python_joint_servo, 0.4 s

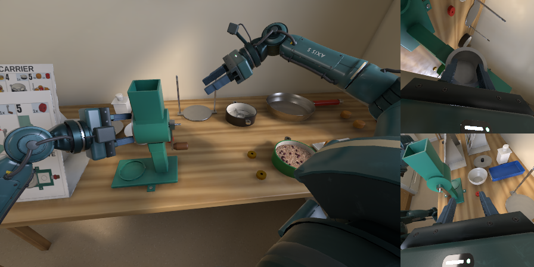R joints 81 83 -69 93 -48 66 -53, 487 -363 248, 43 70 -57, 85 -53 -1, 54. L joints 53 12 -49 93 -103 51 -94, 499 -135 187, 17 -93 -33, 41 -24 88, 45. Torso joints 407. Base. Head -36 39. Camera 99 -51 466, 63 -46 -63, -59 -81 0
right.servo_j([1.421, 1.455, -1.203, 1.616, -0.830, 1.160, -0.929])
right.gripper.move(0.054)
left.servo_j([0.929, 0.209, -0.856, 1.622, -1.791, 0.898, -1.643])
left.gripper.move(0.045)
torso.move(0.407)
base.move(0.000, 0.000, 0.000)
head.move(-0.630, 0.681)

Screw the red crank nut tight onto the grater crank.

right.servo_j([1.571, 1.206, -1.275, 1.455, -1.176, 1.380, -0.719])
left.servo_j([0.924, 0.208, -0.851, 1.622, -1.790, 0.897, -1.645])
left.gripper.move(0.049)
